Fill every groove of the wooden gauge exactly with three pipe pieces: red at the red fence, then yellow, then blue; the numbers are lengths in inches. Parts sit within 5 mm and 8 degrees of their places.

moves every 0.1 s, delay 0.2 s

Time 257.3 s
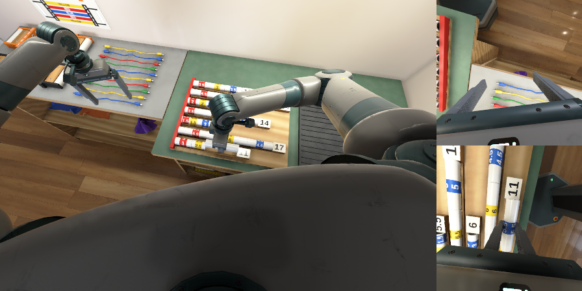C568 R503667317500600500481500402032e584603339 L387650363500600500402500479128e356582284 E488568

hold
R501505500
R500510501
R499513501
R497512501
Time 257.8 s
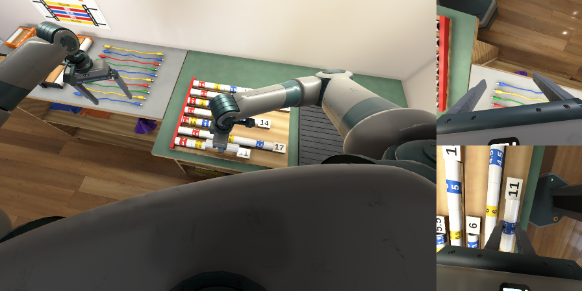C568 R503668317500600500481500402032e584604338 L387650363500600500402500479128e356582284 E488568

R497513500
R499514500
R500515499
R501514499
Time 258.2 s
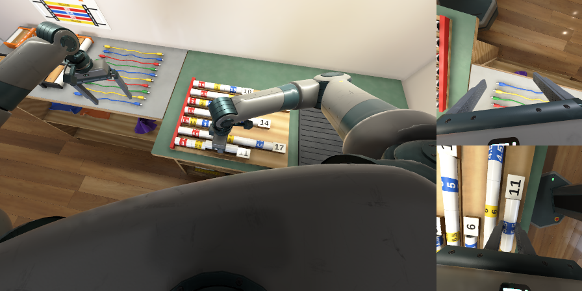C568 R502672318500600500481500402032e584606337 L387650363500600500402500479128e356582284 E488568

R501511499
R501507500500499500510
hold
hold
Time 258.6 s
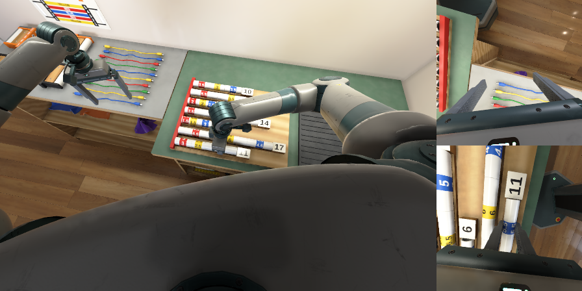C568 R502677318500600500481500402032e584608335 L387650363500600500402500479128e356582284 E488568

hold
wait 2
R501490499
R501479499
R501462500
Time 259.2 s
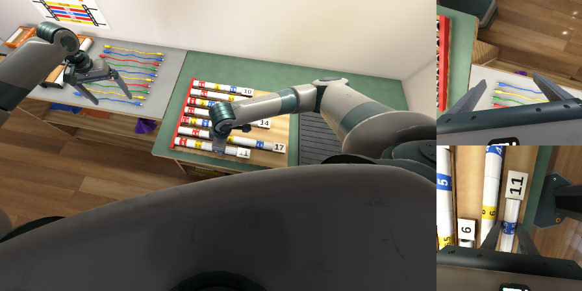C568 R502678318500600500481500402042e584608336 L387650363500600500402500479128e356582284 E488568

R501449502
R501441504
R502437509500500500540
R504439516500500500540e500459522
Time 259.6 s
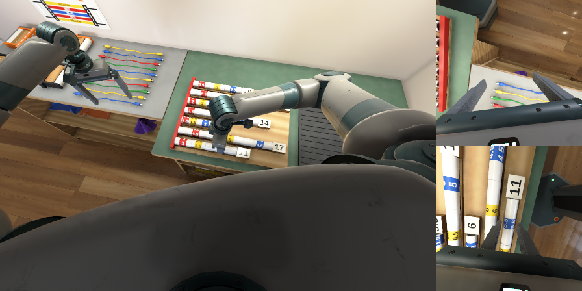C568 R502665318500600500481500402042e583602340 L387650363500600500402500479128e356582284 E488568

R507444525500500500540e506444525
R509456538500500499540e513445521
R511470549500501499540
R512483555
